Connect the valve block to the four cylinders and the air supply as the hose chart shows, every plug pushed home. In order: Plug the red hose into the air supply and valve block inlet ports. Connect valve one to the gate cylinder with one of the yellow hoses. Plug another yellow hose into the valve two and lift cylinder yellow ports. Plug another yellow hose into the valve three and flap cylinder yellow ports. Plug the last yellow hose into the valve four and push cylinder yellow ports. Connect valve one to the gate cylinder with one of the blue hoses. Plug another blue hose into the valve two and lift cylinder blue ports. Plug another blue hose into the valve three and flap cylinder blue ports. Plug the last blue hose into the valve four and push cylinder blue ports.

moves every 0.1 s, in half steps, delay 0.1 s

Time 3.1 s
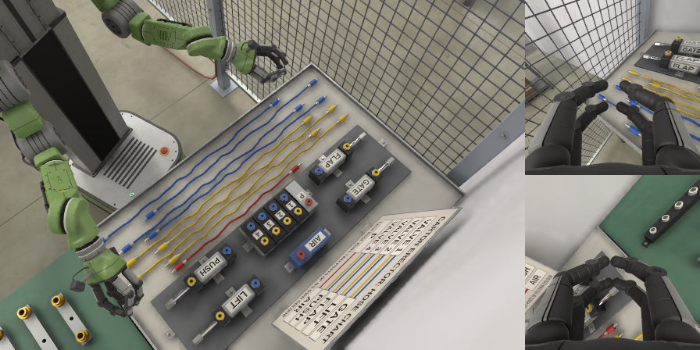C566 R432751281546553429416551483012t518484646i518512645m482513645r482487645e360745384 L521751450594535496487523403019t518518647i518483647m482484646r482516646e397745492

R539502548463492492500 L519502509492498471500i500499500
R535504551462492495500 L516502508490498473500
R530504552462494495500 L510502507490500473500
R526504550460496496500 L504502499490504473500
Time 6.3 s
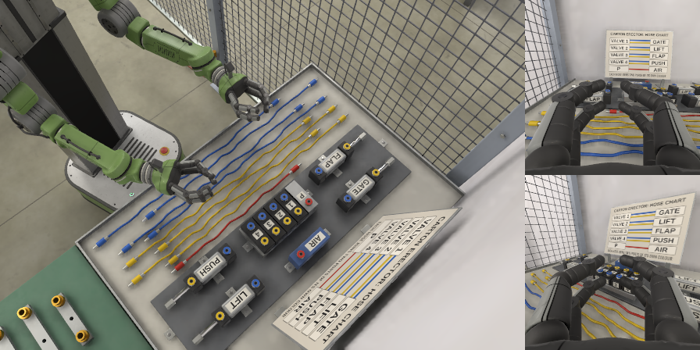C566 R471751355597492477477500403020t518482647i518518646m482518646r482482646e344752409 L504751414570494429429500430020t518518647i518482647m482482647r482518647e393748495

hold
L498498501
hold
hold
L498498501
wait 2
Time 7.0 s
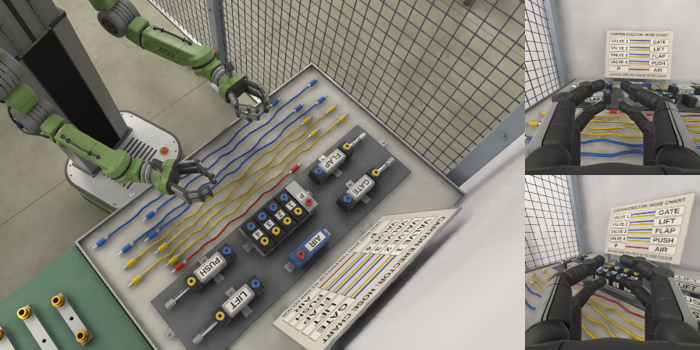C566 R471751355597492477477500403020t518482647i518518646m482518646r482482646e344752409 L504751414570494429429500430020t518518647i518482647m482482647r482518647e393748495

hold
B505504495
B515511487
L503500500 B526519477
B535525469
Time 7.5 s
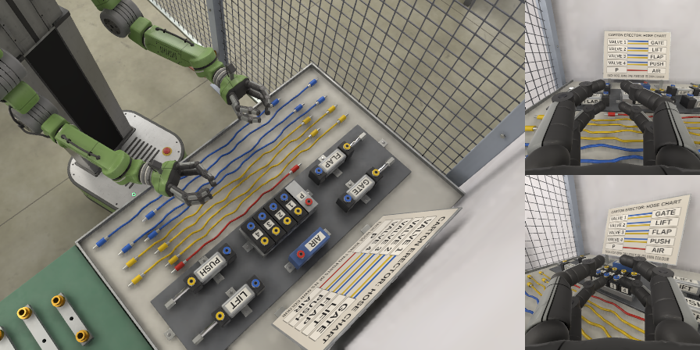C566 R472750352596492473473500404020t518482647i518518646m482518646r482482646e349752410 L507750409567494426426501433020t518518647i518482647m482482647r482518647e401748494

B543530463
B549534458
B551536455
B551536455
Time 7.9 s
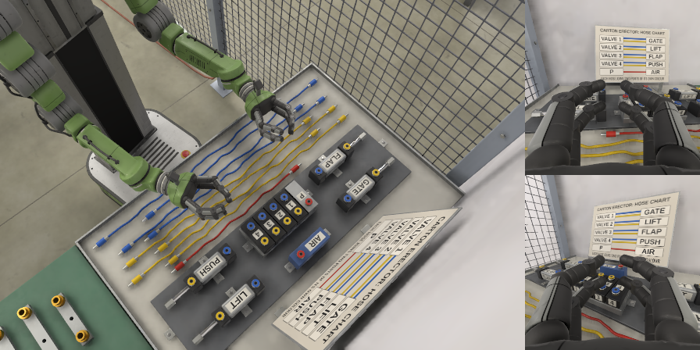C566 R484751339592493462462500408020t518482647i518518646m482518646r482482646e367752412 L526751391558494419418500442020t518518647i518482647m482482647r482518647e429748489

B550534457
B546531460
B539527465
B531522473
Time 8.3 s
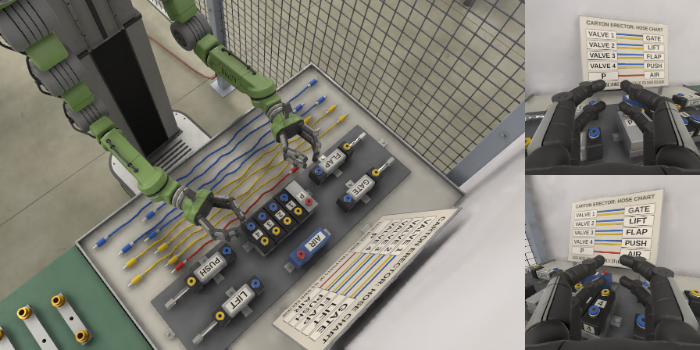C566 R492751325587493451451500413020t518482647i518518646m482518646r482482646e384752412 L540752372547495412412500452020t518518647i518482647m482482647r482518647e454748481

B521515481
B510508491
hold
hold
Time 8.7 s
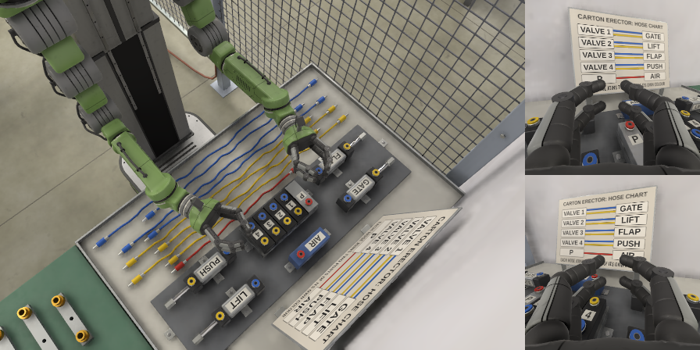C566 R494751321585493448448500415020t518482647i518518646m482518646r482482646e389752412 L544752366544494411410500456020t518518647i518482647m482482647r482518647e462748478

L496496502500500500500
hold
hold
hold
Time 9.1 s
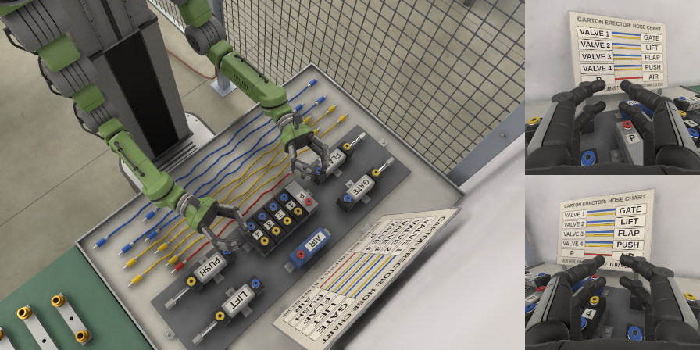C566 R493751321585492448448500415020t518482647i518518646m482518646r482482646e389752411 L543751366544495411410500456020t518518647i518482647m482482647r482518647e462748478

hold
L495496504
hold
hold
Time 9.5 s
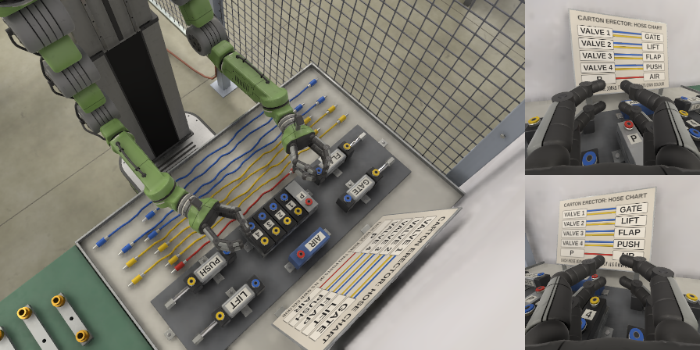C566 R493751321585492448448500415020t518482647i518518646m482518646r482482646e389752411 L543751366544495411410500456020t518518647i518482647m482482647r482518647e462748478

R499498502495504506500 L502498501500508493500
R500496503488510513500 L504496501501520486500
R499494504486510519500 L503496502500524483500
R499494504489508522500 L500498503502522484500
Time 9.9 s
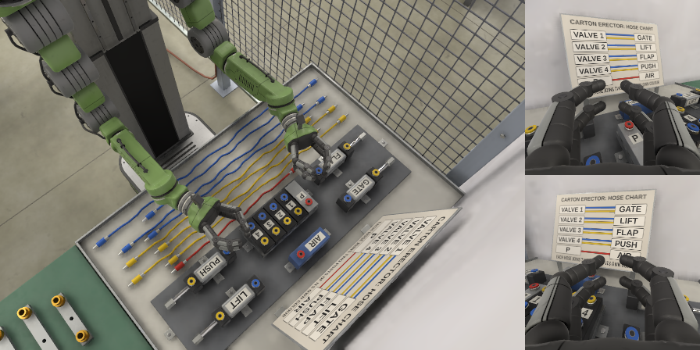C566 R493751321583496444444490418020t518482647i518518646m482518646r482482646e388752412 L543751366534492406406508466020t518518647i518482647m482482647r482518647e465748476

R496494502492506524500 L500498503503518485500
R494496501495504531500 L500498503505518484500
R491500498498504536500 L499500502506520482500
R489500495499504539500 L500500500510518483500
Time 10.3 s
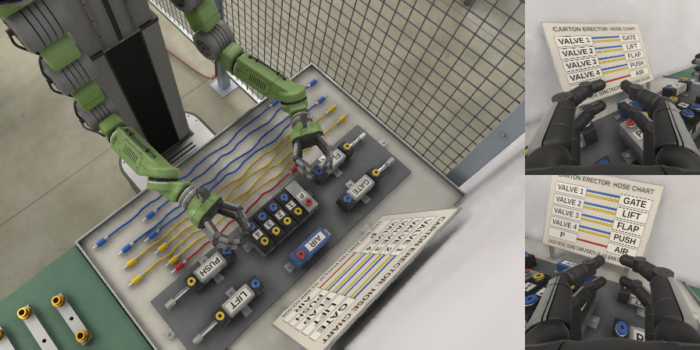C566 R492751321580512441446474420020t518482647i518518646m482518646r482482646e388752412 L543751366519491402404520480020t518518647i518482647m482482647r482518647e470748474

R488500493500502540500 L500502500515514483500
R484500491502498538500 L498502499522510484500
R481502489502496538500 L498500499529506487500
R481502486503494537500 L496502499534502488500
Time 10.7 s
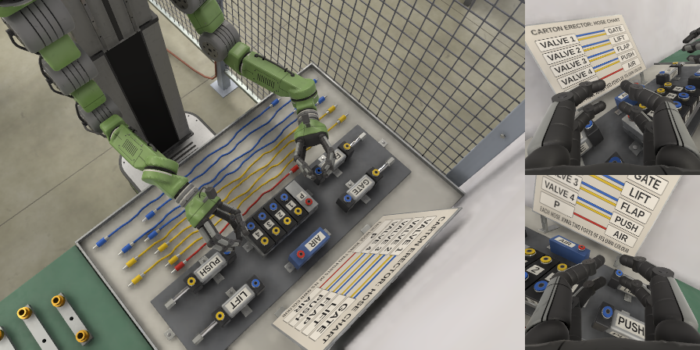C566 R489752319574534442456460420020t518482647i518518646m482518646r482482646e391751409 L543752366511505401406533492020t518518647i518482647m482482647r482518647e473746472

R479504482503492537500 L496504499537502487500
R475510479503490537500 L496508499537504487500
R474516478504490535500 L496512499537504487500
R473520475505488534500 L496518499538504488500
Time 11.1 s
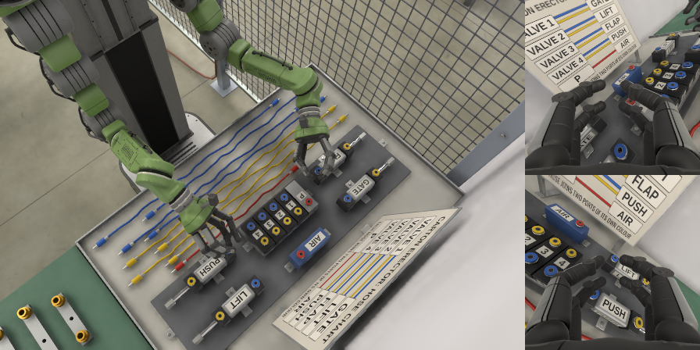C566 R484755314566554447473452417020t518482647i518518646m482518646r482482646e396750402 L542755366510530405410543504020t518518647i518482647m482482647r482518647e474744471

R473522475505486534500 L497520498538506488500
R474524478505486534500 L497522498537508490500
R475524479505486534500 L494524498537508490500
R477524481505484534500 L494522498537508490500
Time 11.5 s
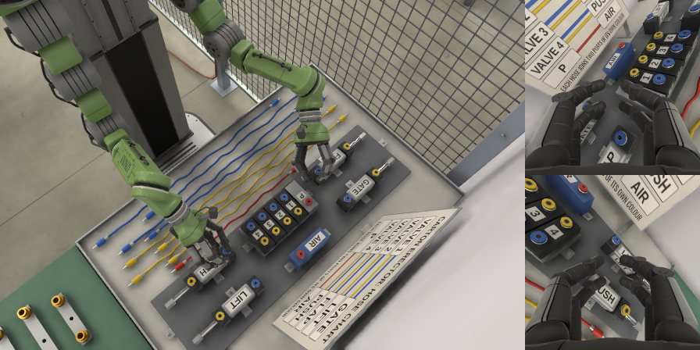C566 R478761309556571456494451413020t518482647i518518646m482518646r482482646e401747394 L542761365509554417414547521020t518518647i518482647m482482647r482518647e477741466

R479524482506484532500 L493522500537508490500
R478520486509484532500 L494518501539508491500
R477516491509482532500 L490516503538508493500
R475514494509480532500 L487512508538508496500
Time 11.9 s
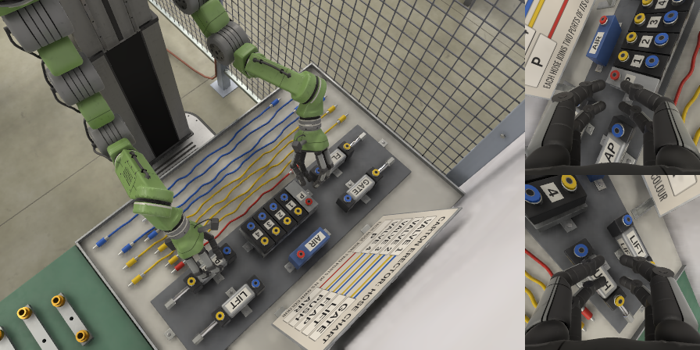C566 R474766306542584467517457411020t518482647i518518646m482518646r482482646e406743386 L540766366509575434419544539020t518518647i518482647m482482647r482518647e481737460

R470512500510480530500 L481512513538508496500
R465510504512480531500 L477508518538510496500
R461510509513478529500 L473510523538510498500
R462510512514478528500 L473508523539512501500
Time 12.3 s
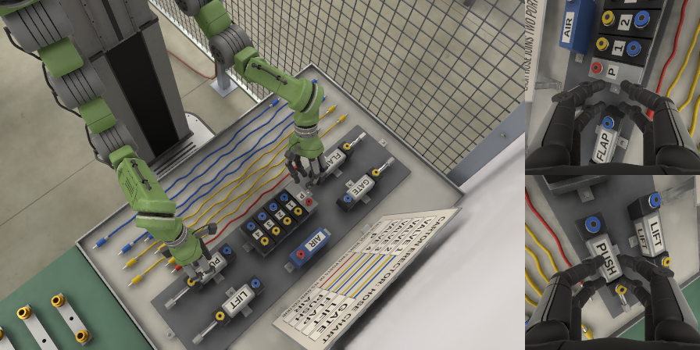C566 R466769307527594480539470413020t518482647i518518646m482518646r482482646e409739379 L536769370508590457423533555020t518518647i518482647m482482647r482518647e482732454

R463510513514478528500 L472508524538512503500
R468508514517476527500 L473510523536512504500
R471510516517476525500 L476510522538512506500
R471514519517476520500 L475516524535512506500
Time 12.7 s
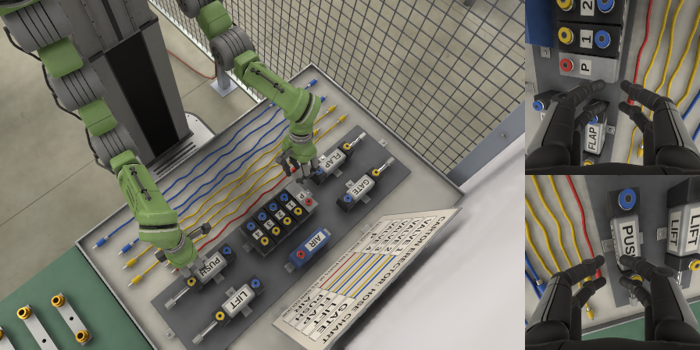C566 R458772310510599494558489419020t518482647i518518646m482518646r482482646e412735375 L530772375503598483428514568020t518518647i518482647m482482647r482518647e484727447

R472520522515478516500 L474520525531512508500
R479514515509486512500 L481514519520508507500
R491506508504494505500 L493504510
hold
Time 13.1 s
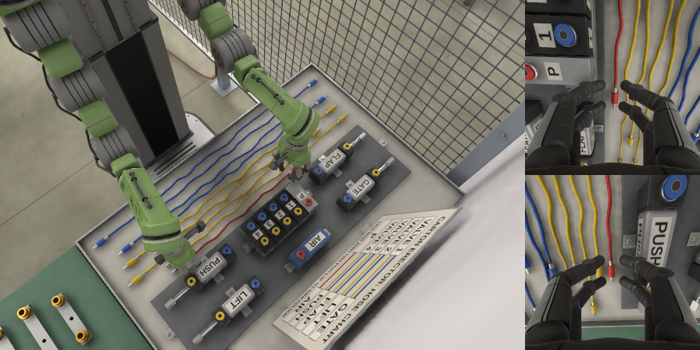C566 R454775313502600502567500426020t518482647i518518646m482518646r482482646e412734374 L527775379498600498432501573020t518518647i518482647m482482647r482518647e484724444

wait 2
R499498502
hold
R498496503 L499498502
hold
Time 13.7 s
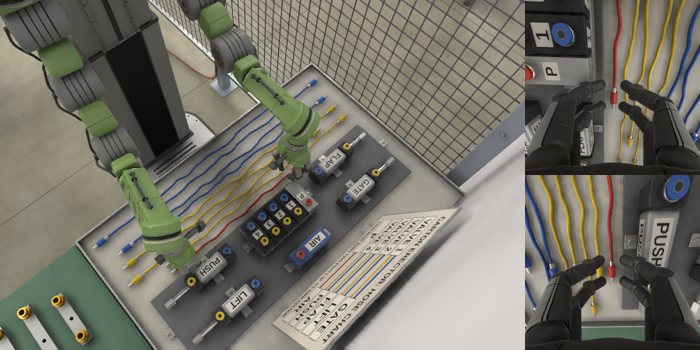C566 R454775313502600502567500426020t518482647i518518646m482518646r482482646e412734374 L527775379498600498432500573020t518518647i518482647m482482647r482518647e484724444

hold
hold
R498514509492500491500t500502500i500499500m500499500r500501500 L498514506493500492500t500497499i500503499m500503499r500497499
R499528512482500484500t500506498i500493498m500493498r500507498 L496530512485500484500t500494498i500508497m500508497r500492497
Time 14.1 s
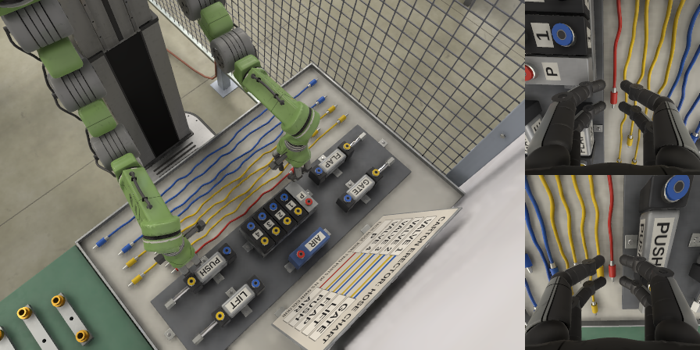C566 R454776313504600500567497426019t518482647i518518646m482518646r482482646e411736376 L527776379500600496432503573019t518518647i518483647m482483647r482517647e483725445

R495532511479502482500t500501500i500498500m500498500r500502500 L493534512480500480500t500497499i500503499m500503499r500497499
R494526508479500482500 L495536511481500481500t500501501i500497502m500499501r500501501
R498522503487500488500i500502501m500502501r500498501 L499524504488500489500
R500518500 L502516501i500497501
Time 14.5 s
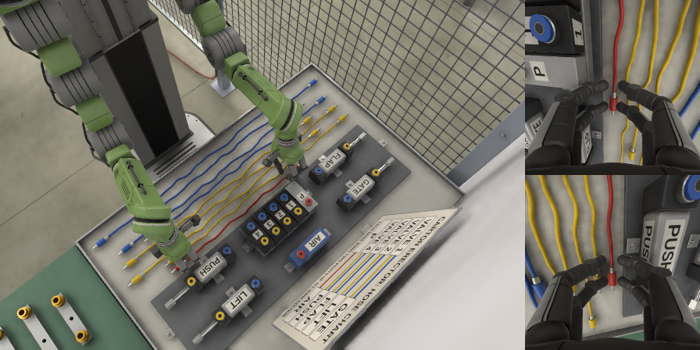C566 R454782315516598487566480427016t518484647i518515646m482515646r482485646e404743385 L526783381512598484434520572015t518516647i518485647m482485646r482515646e477734454

R504512495 L505508494
R508508493 L507504490i500497500m500499500r500501500
R506506495r500496502 L506504492
R502506497r500495502 L505508494i500490503
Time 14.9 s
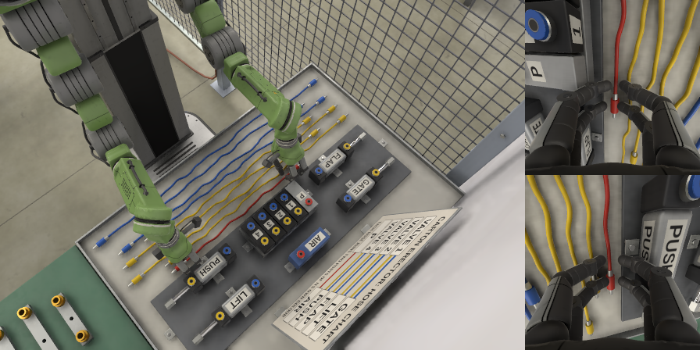C566 R455784313516598486565479427016t518484647i518516646m482516646r482486646e405743384 L527783380512598482434521572008t518516647i518492644m482484647r482516647e477734454

R500508500 L504512495502498501500i500488504
R499510502r500495502 L502514497i500486504
R499512502503500502500r500494502 L502514497505498504500i500485504
R498510503506500505500r500493502 L500510497510498507500i500484503
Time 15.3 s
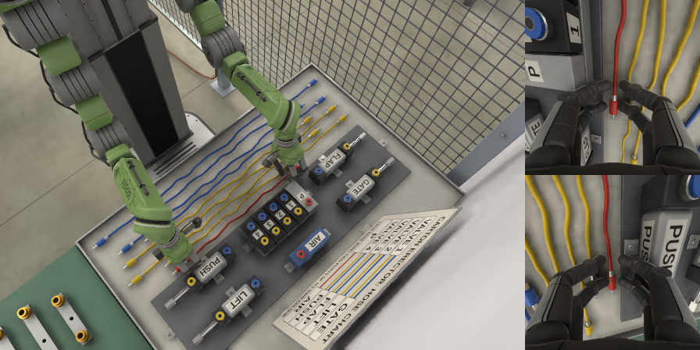C566 R455784313516598487566480427016t518484647i518516646m482516646r482488646e405742384 L527784380512597482434522572010t518516647i518490645m482484647r482516646e477735455

R494512508513500512500r500491502 L497512500517500515500i500483503
R492510507518500516500 L494512501523500519500t500501500i500484502
R491510508518500516500r500493502 L493512502523498519500i500484502
R492508507516500512500r500494502 L494512501521498515500t500502500
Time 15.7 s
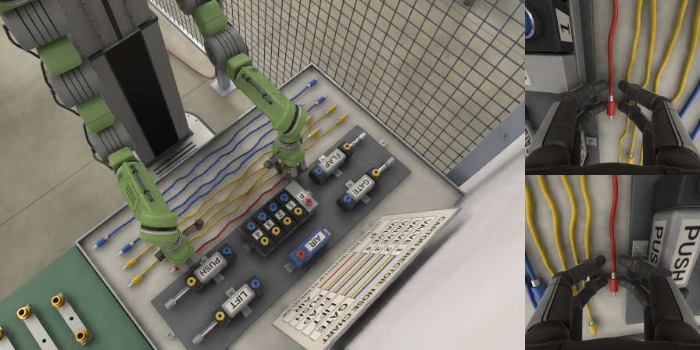C566 R453785315506600497567494426016t518484647i518516646m482516647r482484646e408740380 L525785382503600491432508573015t518515646i518484647m482483647r482516646e480731450

R496506505510500507500 L498508499516500512500
R499504502505500504500r500494502 L499508494
R501506498 L502510491
R504506495 L504510488i500490501
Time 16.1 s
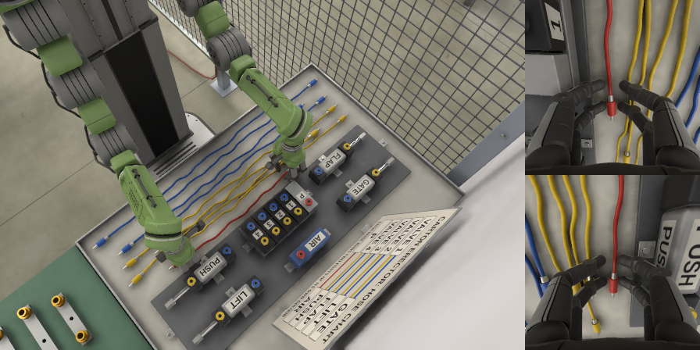C566 R453786316502600501567499426016t518484647i518516646m482516647r482483647e410738378 L525785383499600495432503573019t518517646i518482647m482483647r482516646e481730448

Lt500501501
R502508497r500496502 Li500490501
Li500490501
L503512490i500490501
Rt500503500i500498500m500497500r500501501 Lt500499500
Rt500505500i500495500m500495500r500505500 Li500490501
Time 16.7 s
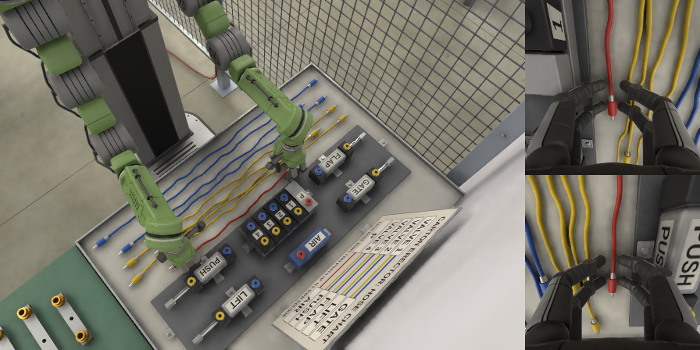C566 R453786316502600501567499426016t518484647i518516646m482516647r482482647e410738377 L525785383499600495432504573018t518517647i518483647m482483647r482516646e482730448

Rt500505500r500506500
Rt500505500i500495500m500495500r500506500
Rt500505500i500495500m500499500r500501500
Rt500505500i500495500 Lr500500501
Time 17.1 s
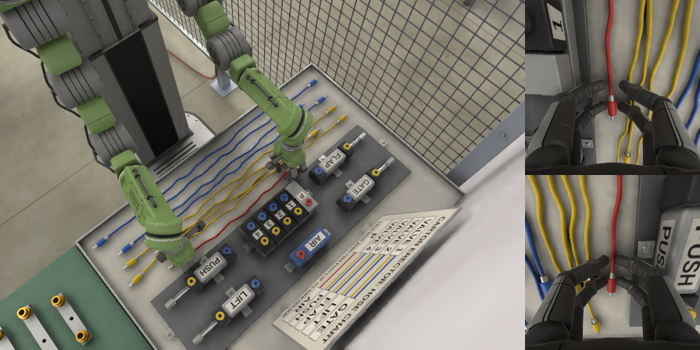C566 R453785316502600501567500426005t518490647i518511647m482512647r482485647e410738377 L525785383500600495432504573017t518516647i518483647m482483647r482516646e482730448

Rt500505500i500495500 Li500491500
Rt500506500i500494500
Rt500507499i500493499 Lr500501501
Rt500505498i500494498m500496499r500504499 L503512490
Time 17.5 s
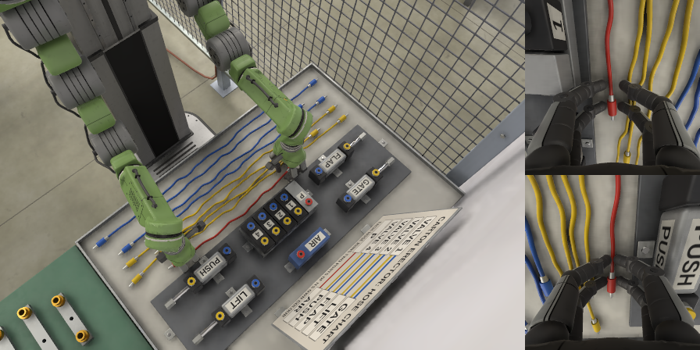C566 R453785316502600501567499426002t518492649i518509648m482513647r482484647e410738377 L525785383500600495432503573015t518516647i518485646m482483647r482516647e482730448

Rt500511495i500487494m500489496r500511496
Rt500515492i500481490m500483493r500517493 Li500488502
Rt500516492i500478489m500481492r500519492
Rt500516492m500482492 Lr500501500
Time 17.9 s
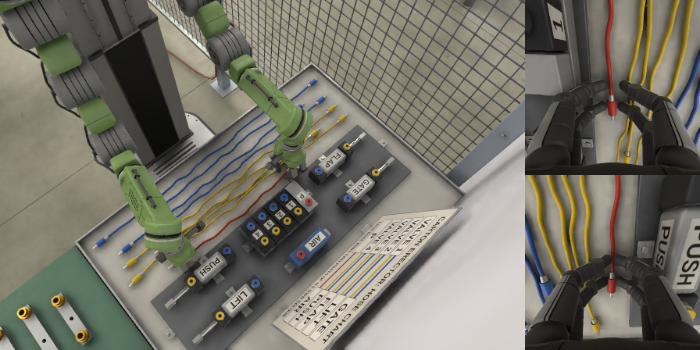C566 R453786316503600502567499426001t518492648i518509648m482511647r482486646e410738377 L525785383500600495432504573016t518516647i518484646m482483647r482516647e482730448

Ri500479490
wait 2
L503510490t500502499i500486501m500498500r500503500
L503508490
L503504490t500501500i500485501m500499500r500504501
L503500490
L504482488i500485501r500501500
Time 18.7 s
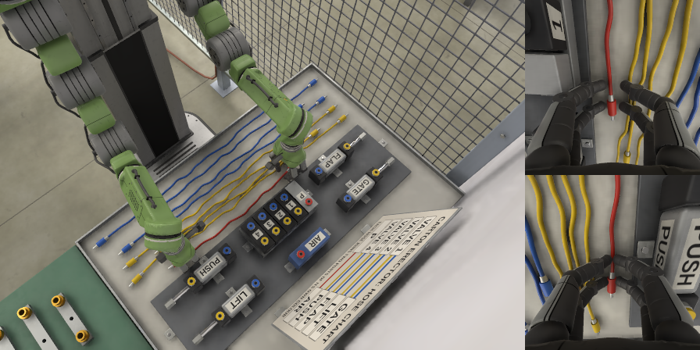C566 R453786316503600502567499426001t518492648i518509648m482511647r482486646e410738377 L525785383499600495432503574018t518518646i518483646m482482647r482519647e482730448

L504462488
L502448487r500499500e510476483
L500448490i500487502r500499500e509480484
L499464494
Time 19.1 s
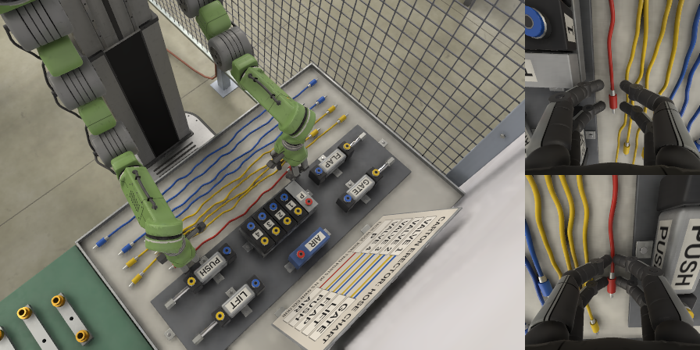C566 R453786315503600502567500426001t518492648i518509648m482511647r482486646e410738377 L525778382498600497432501573024t518518647i518478646m482482647r482519647e483726446

Li500499501
L499498502i500509499
Li500512499
L499502502500498500500t500499500i500505499m500502500r500498500
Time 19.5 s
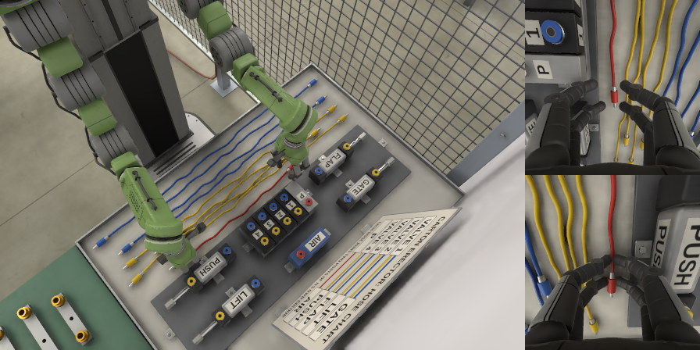C566 R453786315503600502567500426000t518492648i518509648m482511647r482486646e410738377 L525775381498600498432500573027t518518647i518475648m482482647r482519647e483725445

L498516503500488500500i500506499
L498530503500480500500t500497499i500505498m500504499r500495499
L498534503500486500500t500493497i500511496m500510496r500490496
L499530502t500499500i500502500m500499500r500499500
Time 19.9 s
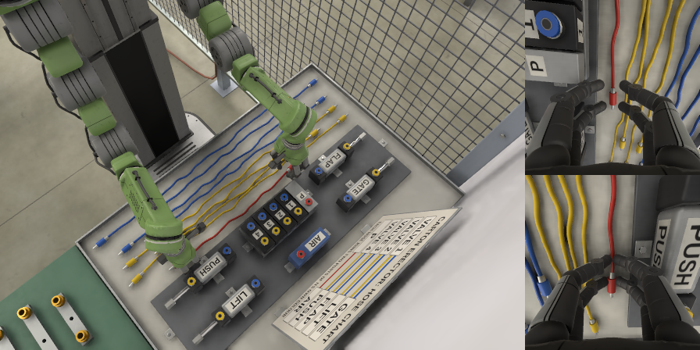C566 R453786315503600502567500426000t518492648i518509648m482511647r482486646e410738377 L525779382498600498426500567017t518516646i518483646m482485646r482515646e483727446

L499526502t500502501m500497501r500503501
L500518500
L500516500
L500512497i500497501
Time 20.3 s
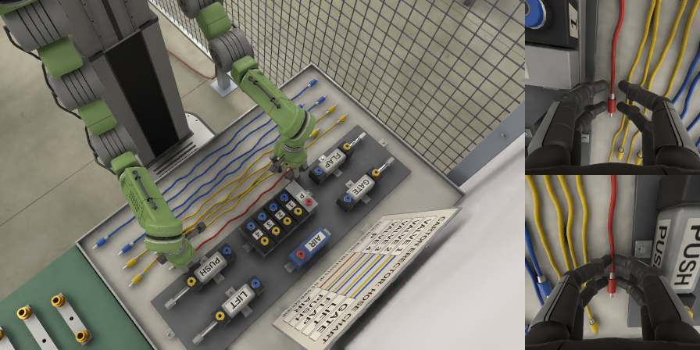C566 R453786315503600502567499426000t518492648i518509648m482511647r482486646e410738377 L525784382498600498425500566014t518516646i518485646m482484646r482516646e483729447

L498512499
L498510499i500498501
L497508500
hold
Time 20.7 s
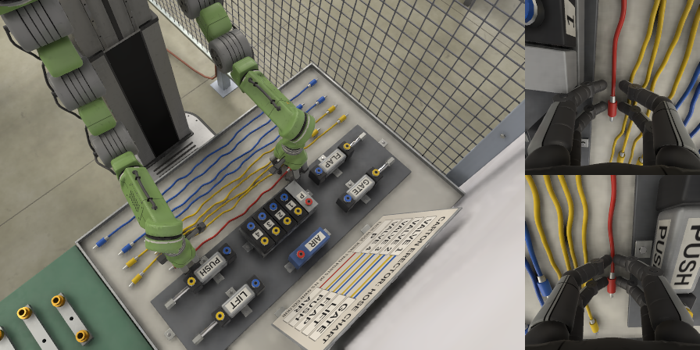C566 R453786315503600502567499426000t518492648i518509648m482511647r482486646e410738377 L525786382498600497425500566016t518516647i518484646m482484646r482516646e483729447

hold
Lt500495500i500505500m500504500r500496500
hold
Lt500495500i500505500
Lt500495500i500506500m500499501r500501501
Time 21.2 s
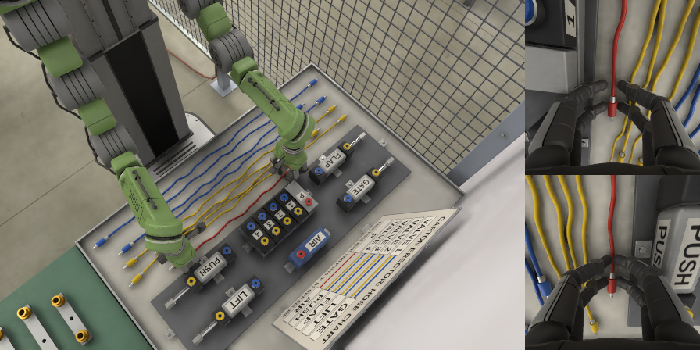C566 R453786315503600502567499426000t518492648i518509648m482511647r482486646e410738377 L526786382498600498425500566009t518512647i518487647m482486646r482514646e483729446

Lt500495500i500506499
Lt500495500i500506499m500499500
Lt500494499i500507499
Lt500496499
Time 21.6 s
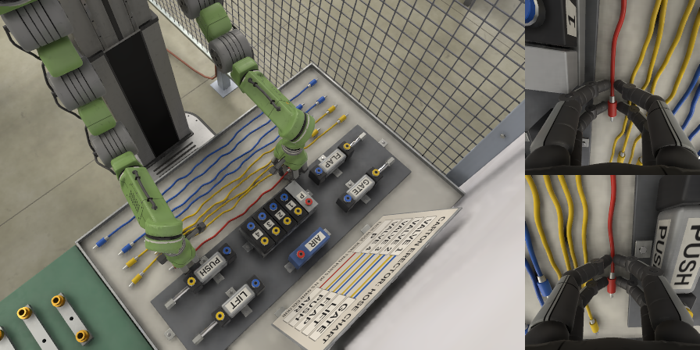C566 R453786315503600502567499426000t518492648i518509648m482511647r482486646e410738377 L526786382498600497425500566003t519508647i518489648m482486646r482514646e483729447

Lt500496498i500505498m500503499r500497499
Lt500491496i500512495m500510497r500491497
Lt500487494i500518491m500516494r500485494
Lt500486493i500520490m500516493r500484493
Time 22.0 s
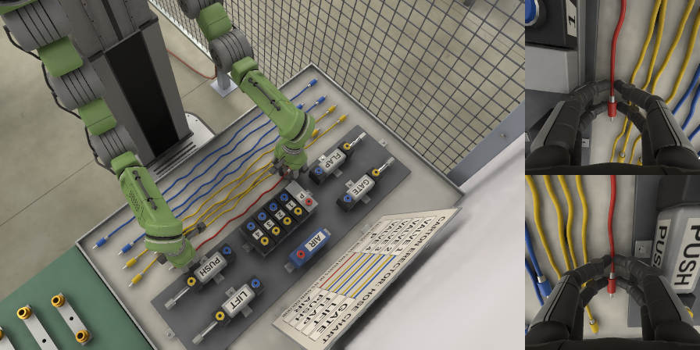C566 R453786315503600502567499426000t518492648i518509648m482511647r482486646e410738377 L526786382498600497425501566002t518508647i518490648m482487646r482513646e483729447

hold
hold
R502468501501504496500 L500468497497496500500
R506430499501508488500 L504430495490492503500
R508414496503514480500e495490484 L506414495480488503500
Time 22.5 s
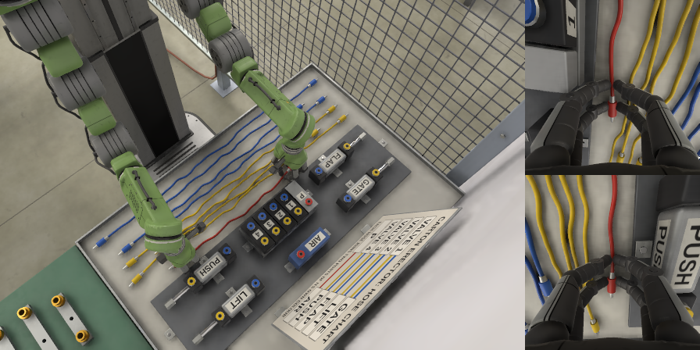C566 R454781315505600502566498424000t518492648i518509648m482511647r482486646e410737377 L526781381498600495423502564002t518508647i518490647m482488646r482513646e483727448

R508424499506518472500e487492483 L507424498472486507500
R511432498508518466500e483492483 L508434496468484509500
R512440497509516464500e481494486 L509444494466484510500
R512452497510514465500e479498487 L510454493465486511500
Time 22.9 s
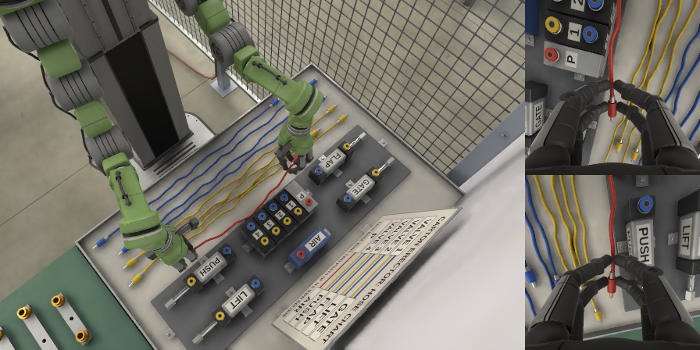C566 R457766314527596504554488417000t518493648i518508648m482511647r482486646e406736374 L527766379495596474417510554002t518508647i518490647m482488646r482513646e483726453

R514458495512514464500e479500492 L509460492465488511500t500487495i500518492m500513495r500486495
R514466498512512464500e477504498 L509466492465490511500t500491496i500513495m500508497r500491497
R516470502512512464500e478508503 L506472495465490514500t500492497i500511496m500507498r500493498
R515474503512510464500e478510506 L506476495465490514500t500491496i500513495m500509497r500491497
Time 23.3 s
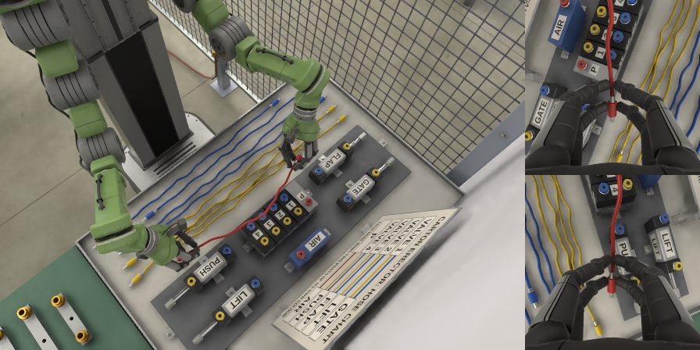C566 R461758313551585508542483411000t518493648i518508648m482511647r482486646e401737374 L529757376490586449411516543002t519508647i518490648m482488646r482513646e482729460

R514478505512510464500e478512509 L508478496463490513500t500492496i500512495m500507497r500492497
R514482505514510463500e479514512 L507482498465492514500t500491496i500514494m500509496r500491496
R513482502514510463500e481514509 L510484497464492516500t500489495i500515493m500511495r500489495
R512484501516508465500 L511484498465492517500t500488495i500517492m500512495r500487495
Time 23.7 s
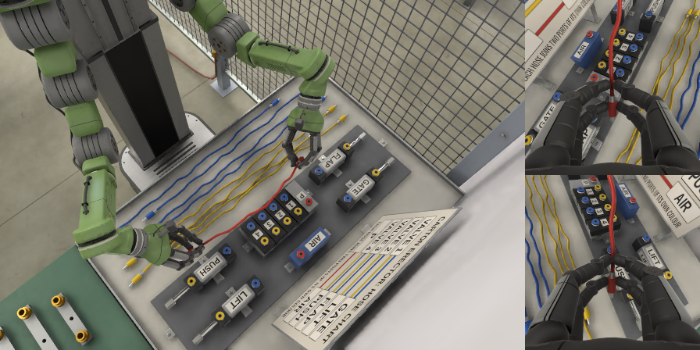C566 R465752314573568511530483406000t518493648i518508648m482511647r482486646e397740376 L531752374486568428407516533002t519508647i518490648m482487646r482513646e481733465

R510486503516508465500 L513486499465492517500t500487494i500518491m500514494r500486494
R509486502516508465500 L514486498465492517500t500488494i500517492m500512495r500488495
R512488501518508466500 L514490498466492520500t500490495i500515493m500511496r500489496
R518494503521508468500 L514494498467494521500t500491496i500513494m500509497r500491497
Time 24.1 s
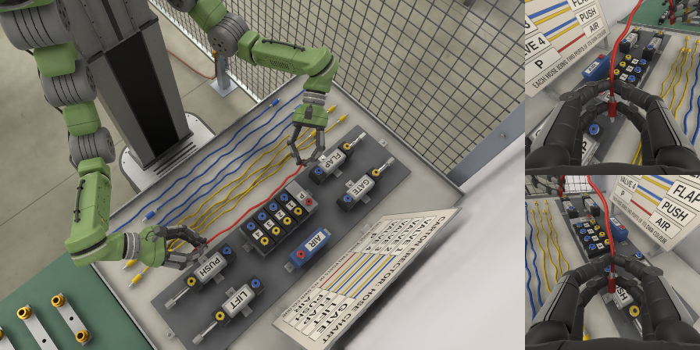C566 R468749314588545513520488403000t518493648i518508648m482511647r482486646e394742378 L534749373483546413403510524002t518508647i518490648m482487646r482512646e480737469

R527500507521506468500 L513500499469494522500t500490495i500515493m500511496r500489496
R553502516518506471500 L510502500471494519500t500491496i500513494m500509496r500491496
R579500528513506475500 L506502502475494514500t500492496i500512495m500507497r500493497
R592500540507512480500 L498500499482488507500t500493497i500511496m500507498r500494498
